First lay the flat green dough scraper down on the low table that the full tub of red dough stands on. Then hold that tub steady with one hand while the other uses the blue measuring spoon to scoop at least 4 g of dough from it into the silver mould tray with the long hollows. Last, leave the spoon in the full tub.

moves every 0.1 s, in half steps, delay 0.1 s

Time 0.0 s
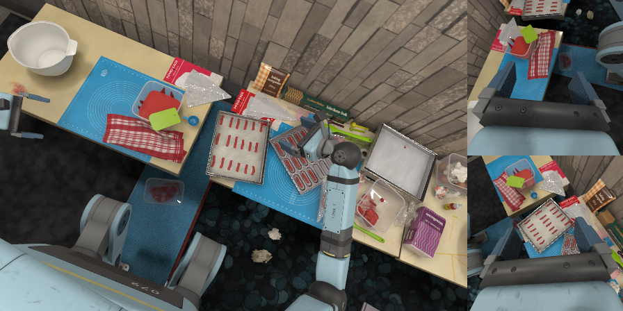C571 R576696329443560556567495574094e598706210 L395709334583555506484533407094e320711242

hold
R500504500 L500506500
R500516500e500516500 L500516500e500516500
R500526500e501528502 L500524500e498528501
R498522501e501526502 L500522500e498524501
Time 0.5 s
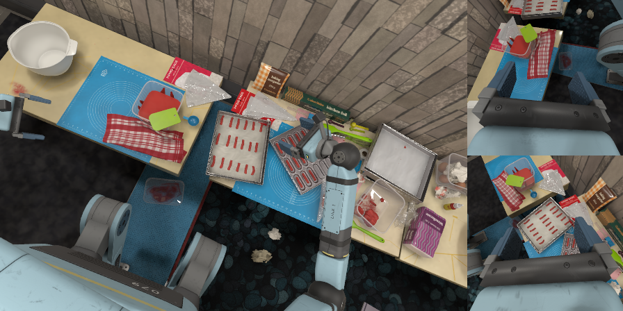C571 R576700329443560556567495574094e598710210 L395712334583555506484533407094e320714242

Le500510500
R500500500
hold
hold
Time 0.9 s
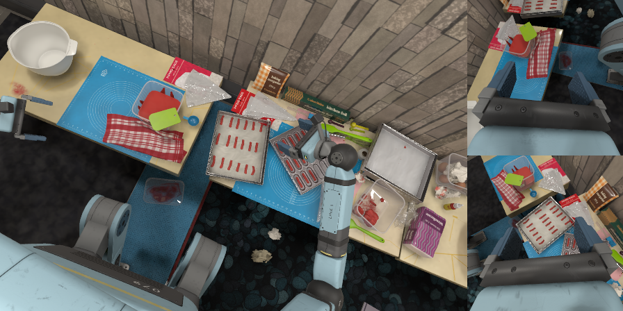C571 R576701329443560556567495574094e598711210 L395713334583555506484533407094e320715242

hold
L512506505498498501500
L527514513496494502500
L545524521494488505500
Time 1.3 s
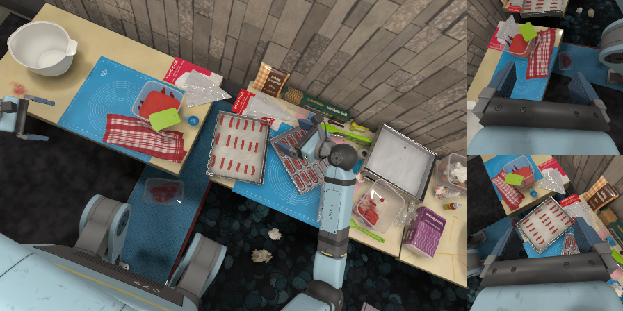C571 R576701329443560556567495574094e598711210 L398715335583556507486532406094e321716244

L562532528490486507500
L574538533489484508500
L579540535489480510500
L582542536489480510500e553534549
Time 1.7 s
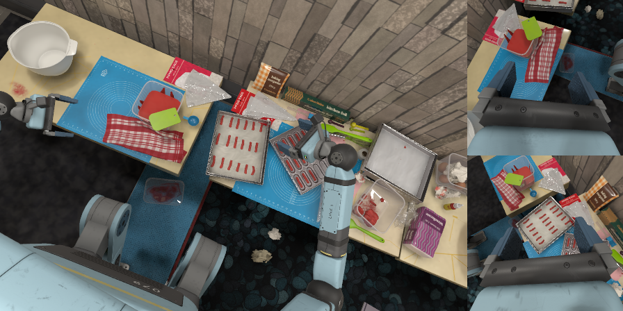C571 R576701329443560556567495574094e598711210 L414723342578562512496523403094e327720254

L582542536489480508500
L582542536489480508500
L582542536489480510500
L583542538489480510500
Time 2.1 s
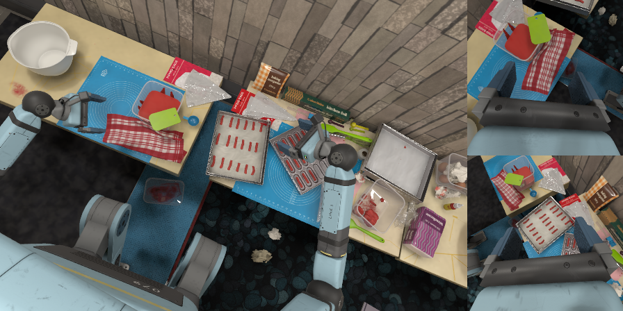C571 R576701329443560556567495574094e598711210 L432733350571569517509515402094e342728265

L583542538489480508500
L582542536489480508500
L582542536488480511500
L582542536488480511500
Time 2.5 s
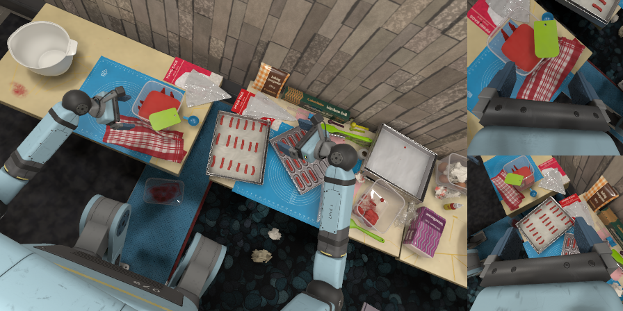C571 R576701329443560556567495574094e598711210 L448741357564574520521508403094e355732271

L581540534489480508500
L575538531490482507500
L567534528490484507500
L550526521494488505500
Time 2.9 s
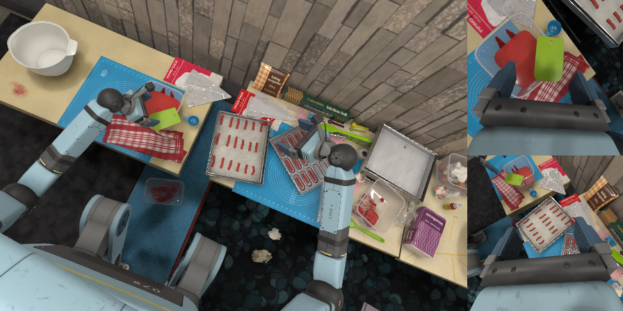C571 R576701329443560556567495574094e598711210 L467751365555581522536501407094e379735280

L531516511496492505500
L514506504
L504502503
hold
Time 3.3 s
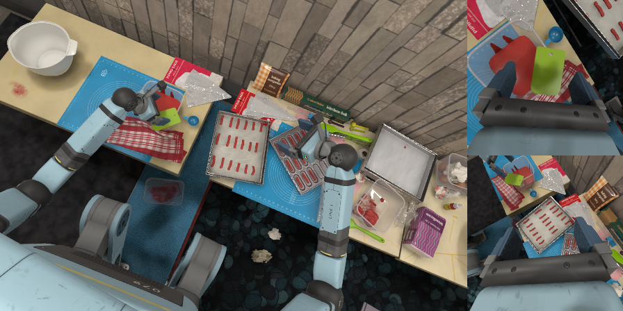C571 R576701329443560556567495574094e598711210 L471753366553582522539500408094e384735282

hold
L507512496
L515528494
L521544493
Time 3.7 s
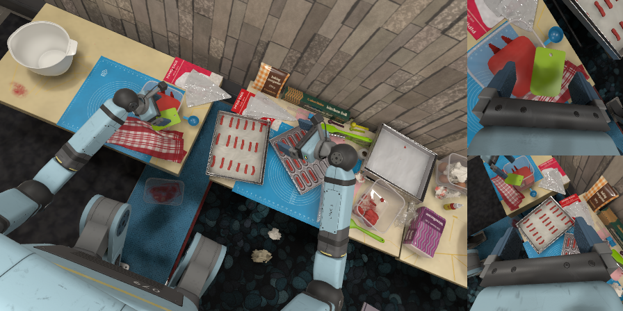C571 R576701329443560556567495574094e598711210 L473756366552582522539500408094e385736281

L522550495500498500500e511504492
L514544497
L506530499
L503516501
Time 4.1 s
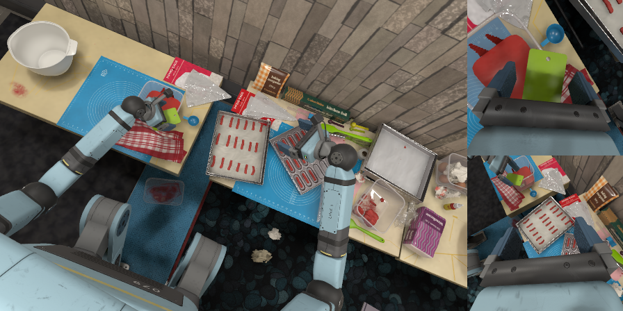C571 R576701329443560556567495574094e598711210 L476764365552582523540500408094e387736280

hold
L500500500
hold
L500500500500500500472
hold
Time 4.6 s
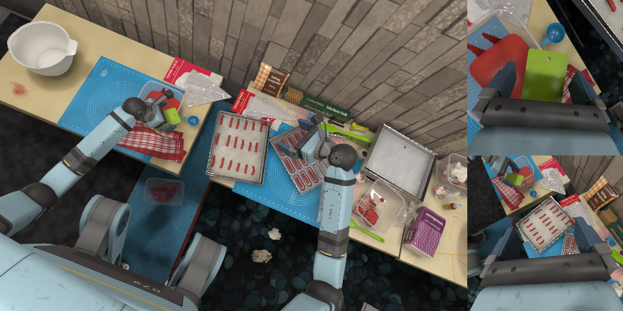C571 R576701329443560556567495574094e598711210 L477765365552582523540500408094e387737279

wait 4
L500500500500500500494
hold
hold
R500500500500500500474 L500484500
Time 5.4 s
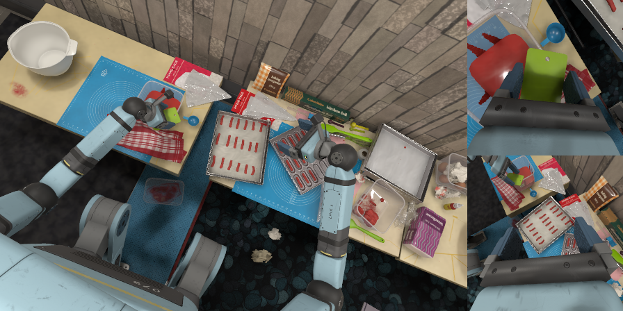C571 R576701329443560556567495574094e598711210 L477765365552582523540500408071e387737279

L496468500
L476452506500496500500
R498502501 L452448512500492500500
R490508503500502500500 L425468517500486500500e452498494
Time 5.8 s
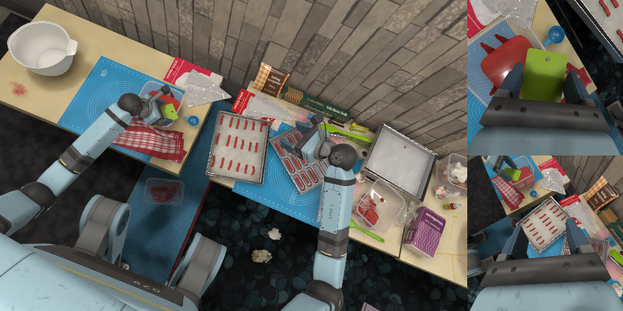C571 R576701329443560556567495574068e598711210 L471756367552582524543500410071e384736280

R477518508500506500500 L405492521500482500500e441498486
R461532516497510499500 L398504522500482500500e448500478
R448546521496512500500 L398504522500482500500e474508464
R436554525497514499500 L398506522500482500500e480510463
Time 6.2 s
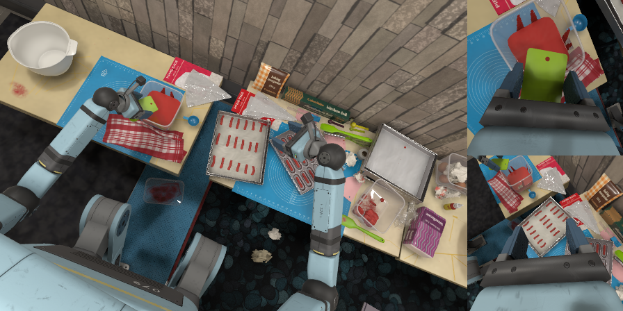C571 R568708332446561558572496570068e594715211 L449755371548582531554500416071e374737274

R431556527497516499500 L397508523500482500500e466502475
R429556528497516499500 L398510524500482500500e457496482
R429558528497516499500 L397512523499482503500e458494484
R429560528496516500500 L398516522499482503500e460494485
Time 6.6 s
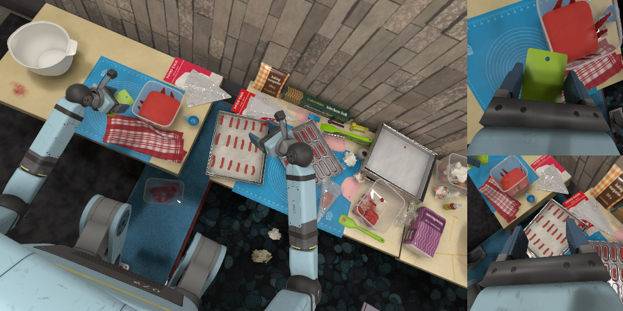C571 R552721338454563563579497561068e584722214 L426757377543582537566500424071e366736270

R428558526496518500500 L400518521498482501500e463492486
R428558526497518499500 L399522523498482501500e465492489
R431558527497516499500 L398524522499482503500e468492490
R429558528497516499500 L400528521499482503500e471492493
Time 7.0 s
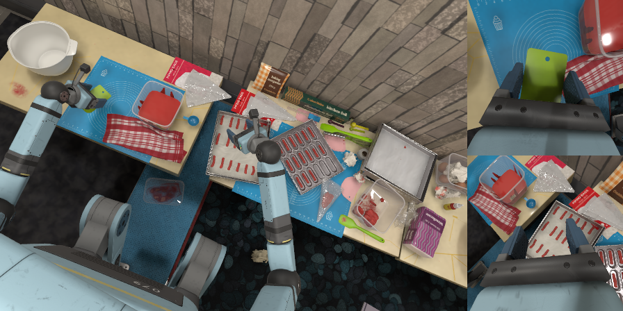C571 R537734345462564567586499550068e571729218 L404762382537583542575500434071e358735267

R428558526497516499500 L403528522498482501500e475490495
R429560528496516502500 L403532522498482501500e477490499
R432560529496516500500 L402530520499482503500e476490501
R435562532497514499500 L402530520499482503500
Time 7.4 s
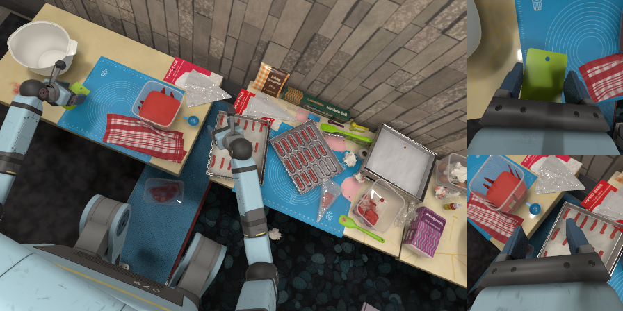C571 R521747351471566569592500539068e555733223 L382769387530584545584500445071e352732267

R438564537500510500500e459500533 L405532521498484501500
R443568541498506501500e485486544 L417544519498486501500
R451566544497504499500e499476555 L437556513499488503500
R459562542499504498500e506470558 L465556507499492503500
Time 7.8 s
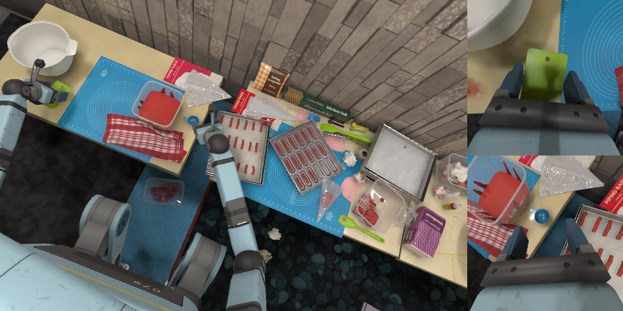C571 R508762361475567570594500534068e549731233 L364778391525585547589500454071e350731269

R466556538e507468557 L489550501
R479540529e508472545 L499536498
R490524519e508478532 L502524499
R496512509e507486517 L500510500
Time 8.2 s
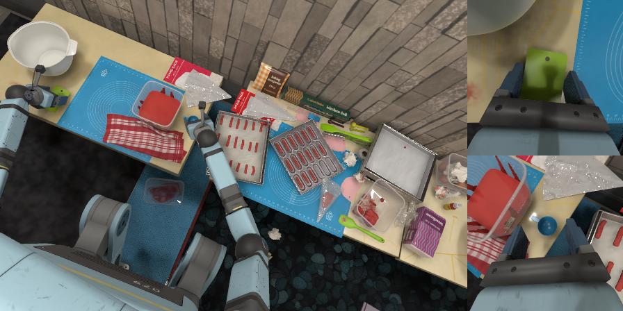C571 R503771367476567570594500533068e550726241 L363787391523585547590500456071e352731270

L500504500
hold
hold
hold
R500500500e513492507
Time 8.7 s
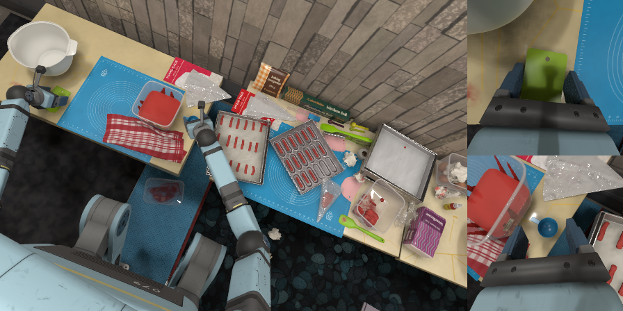C571 R503772368476567570594500533068e550725243 L363787391523585547590500456071e352731270

Re525484514
R501500502500500500497e526480516
R497508508e509484518
R493518517500498500500
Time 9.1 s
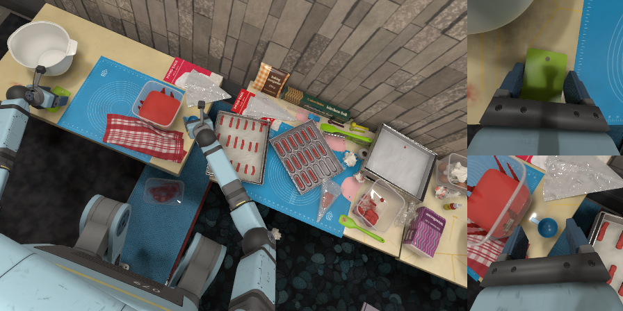C571 R502772368476567570594500533065e554721247 L363787391523585547590500456071e352731270

R490530523
R488540524500498500500
R492542515
R498532505
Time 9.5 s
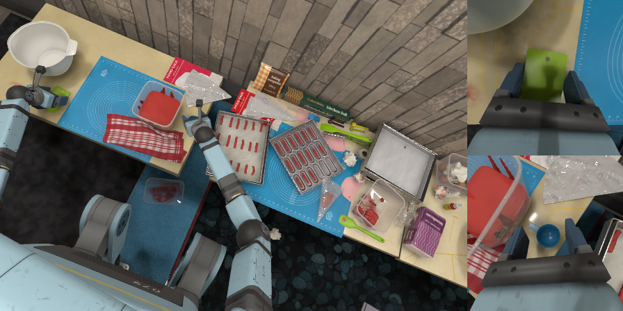C571 R501780373475567570594500534065e548719252 L363787391523585547590500456071e352731270

R500518500
hold
hold
R500500500500500500478 L500504500500500500515
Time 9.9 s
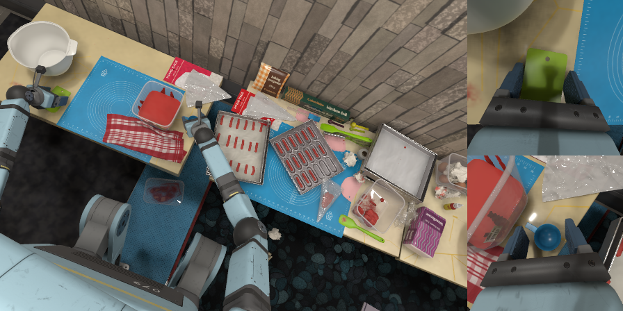C571 R500782373475567570594500534065e547719253 L363787391523585547590500456071e352731270

hold
hold
hold
hold
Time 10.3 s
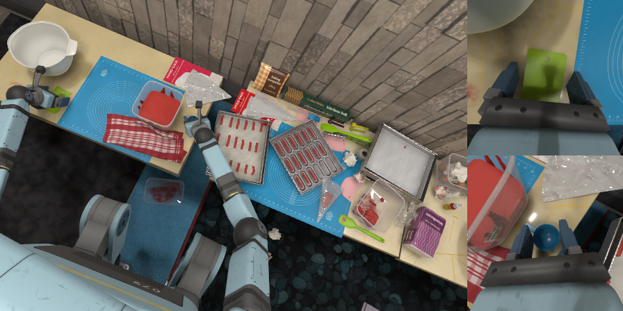C571 R500782373475567570594500534047e547719253 L363787391523585547590500456086e352731270

hold
R500484500 L502492499
R504466498 L502476499
R516448487500496500500 L501454502
R532440474500492500500 L501438502
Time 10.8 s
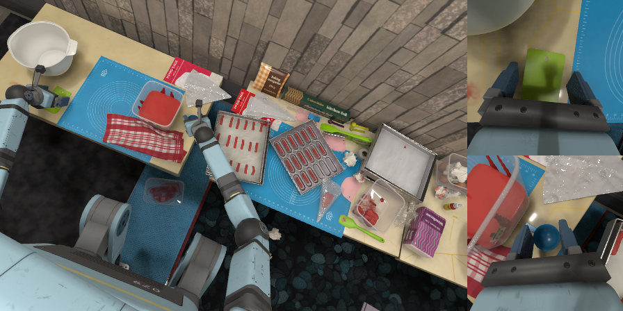C571 R501777372474567570594500535047e552719251 L363783391523585547590500456086e351731270

R553454454500486500500 L505426502500502500500
R569476439500480500500 L515420503500504500500e479488502
R579490431501478502500 L538428507502510499500
R579490431499478503500e609462454 L560444511501516497500
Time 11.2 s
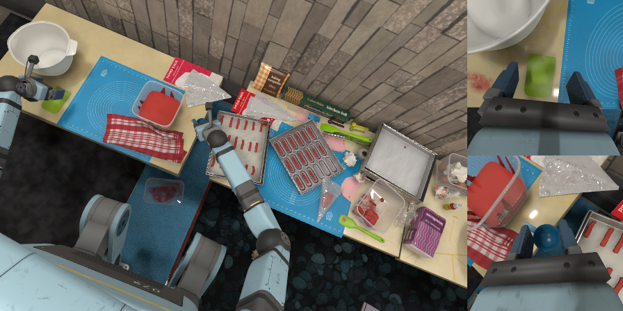C571 R514769361467567567589499545047e573716240 L365767391524585547589500454086e348729270

R578494430498476501500 L575466515501520497500
R578494430500472500500 L584480517503522496500
R578496430500470500500 L588488517503522496500
R580498429498468501500 L590490516501522497500
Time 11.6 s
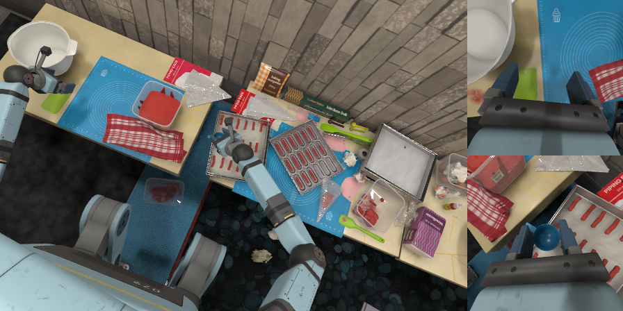C571 R531767346455567559579500561047e594706230 L383760395533583544580499441086e353730277

R580500429498466501500 L588490517502524499500
R580502429500466500500 L587488515504524498500e528496535
R580504429500466500500 L587488515503522496500e529494534
R582504428501466502500 L587488515503522496500
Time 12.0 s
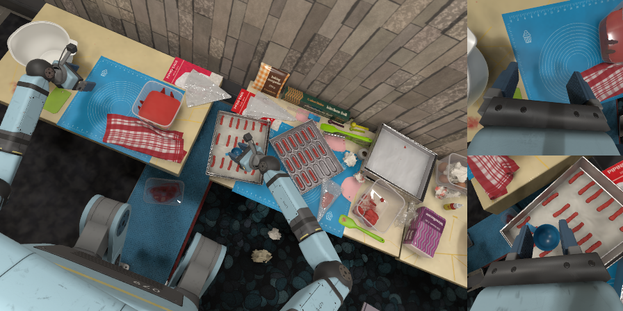C571 R548767330442567546562500578047e604701217 L402757398542582539569499427086e360729284

R582506428501466502500 L588490517503522496500
R582510428500466500500 L587490515503522496500
R582512428500466500500 L587488515503522496500
R579512427500466500500 L587488515502522499500
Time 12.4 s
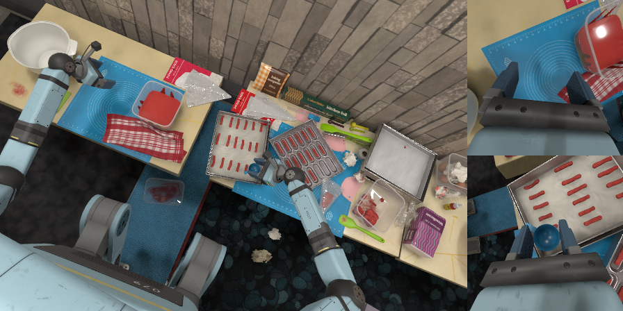C571 R566768314432567530540500592047e609699207 L422755401550580532555499417086e370727292

R582514428498466501500 L587492515502522499500
R581514430498468501500 L588496513503520496500
R572524435500470500500 L586502509501514497500
R562534445500474500500 L586506505502510499500e546490523
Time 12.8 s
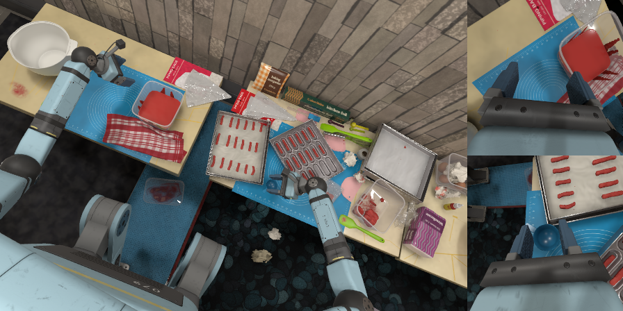C571 R583771298427567512517500599047e612696202 L441754404556579525541500409086e382725300

R535544468499482498500 L575512501502506499500
R512548489499490498500 L561514500
R501540497 L546512498500502500500
R500524500500498500500 L529508499
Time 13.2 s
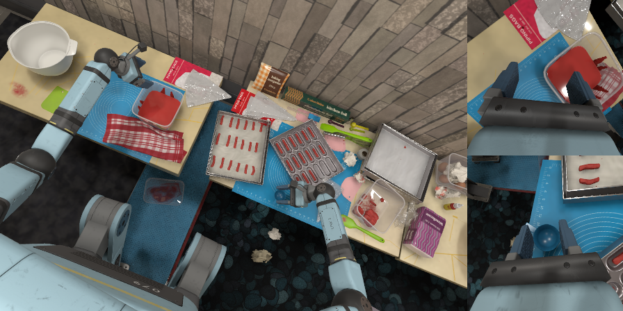C571 R589780292426567504505500600047e609699205 L457757404557579523538500407086e390724303

R500510500 L512504498
hold
hold
hold
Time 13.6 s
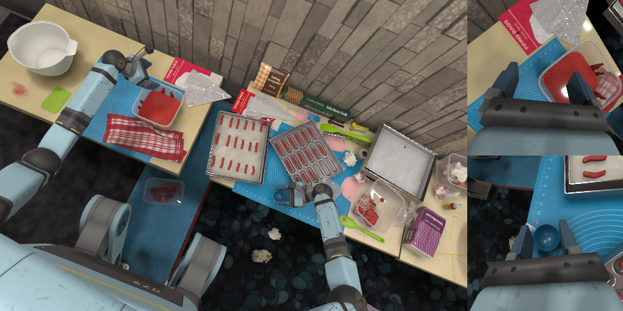C571 R589782292426567503504500600047e609700206 L460757404557579523537500407086e391724303

R500502500500500500518
hold
hold
hold
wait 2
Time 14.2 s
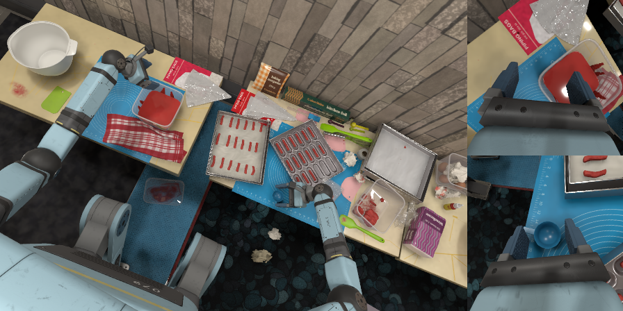C571 R589782292426567503504500600065e609700206 L460757404557579523537500407086e391724303

R498496501
R500482500
R500468500500502500500
R502462499500514500500
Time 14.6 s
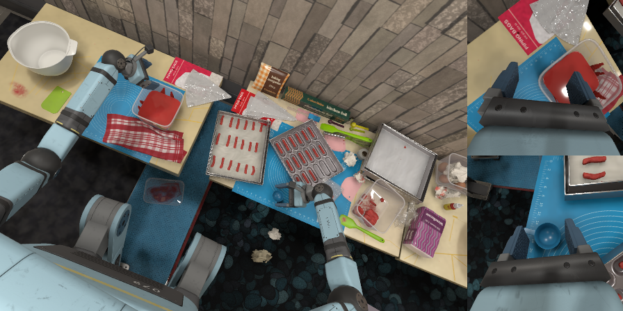C571 R589780292426567503504500600065e610698204 L460757404557579523537500407086e391724303

R502466499501524502500
R504480500501532502500
R503492501502536504500
R502498499500536504500
